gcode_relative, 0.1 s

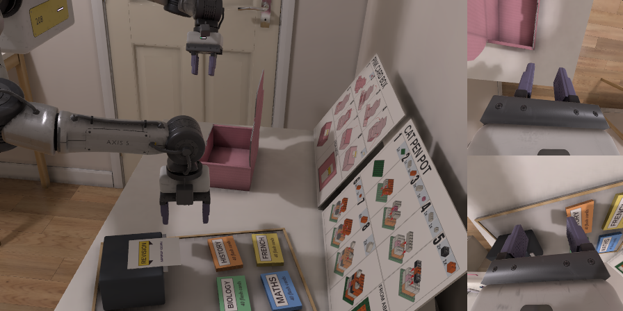R 542 -456 886, -1 0 -100, 98 20 -1, 70. L 494 31 1016, 0 -44 -90, -100 4 -2, 36. Base. Camera 713 -1199 1473, -9 86 -51, 99 12 3

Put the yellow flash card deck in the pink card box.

M100 (base) 22.6 0.0 0.0
